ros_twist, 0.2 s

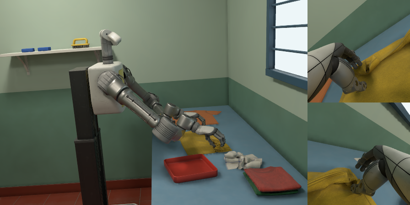R 662 -155 842, 47 -3 -88, 71 -58 40, 45, tips 13 20 134, 25 81 135, 6 81 135, -11 82 131. L 595 124 850, 41 0 -91, -91 -6 -40, 45, tips 14 -20 134, 25 -81 135, 7 -81 135, -12 -82 132. Base. Camera 313 -1794 1482, 0 98 -22, 100 -1 -7

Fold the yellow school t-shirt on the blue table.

right_twist: {linear: {x: -0.017, y: 0.000, z: 0.017}, angular: {x: -0.06, y: 0.27, z: 0.08}}
right_gripper: {position: 0.045}
right_thumb: {thumb_x: 0.000, thumb_y: 0.000, thumb_z: 0.000}
right_index: {index_x: 0.000, index_y: 0.000, index_z: 0.000}
right_middle: {middle_x: 0.000, middle_y: 0.000, middle_z: 0.000}
right_ring: {ring_x: 0.000, ring_y: 0.000, ring_z: 0.000}
left_twist: {linear: {x: -0.022, y: 0.000, z: 0.011}, angular: {x: 0.03, y: 0.23, z: 0.01}}
left_gripper: {position: 0.045}
left_thumb: {thumb_x: 0.000, thumb_y: 0.000, thumb_z: 0.000}
left_index: {index_x: 0.000, index_y: 0.000, index_z: 0.000}
left_middle: {middle_x: 0.000, middle_y: 0.000, middle_z: 0.000}
left_ring: {ring_x: 0.000, ring_y: 0.000, ring_z: 0.000}
cmd_vel: {linear: {x: 0.000, y: 0.000}, angular: {z: 0.00}}
